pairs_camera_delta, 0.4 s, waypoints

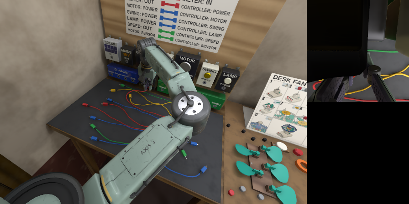R -29 -86 775, -1 60 80, 93 30 -21, 12. Base. Camera 523, 8 -73 -68

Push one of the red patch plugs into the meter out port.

position x=+6 y=-7 z=+12 rotation rx=-1.1 ry=-0.2 rz=+0.6 grip=-11
